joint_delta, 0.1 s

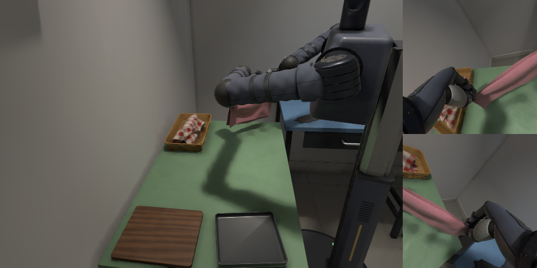R joints 14 90 -44 141 26 -78 104, 367 -385 177, 3 -2 -100, 79 -62 4, 0, tips 14 37 125, 21 50 125, 4 52 126, -13 47 122, -28 49 109. L joints 74 -3 -91 81 43 -62 56, 510 -203 179, 3 -3 -100, -79 61 -4, 0, tips 16 -36 125, 22 -49 125, 4 -49 126, -13 -47 122, -28 -49 109. Torso joints 801. Camera 80 1002 711, 40 -78 -48, -90 -43 -5

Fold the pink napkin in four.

R501498501500500497499500t502512496i499493497m500497498r500500500l500500500 L500502500502500500500500t500487495i499508497m500504498r500499500l500500500
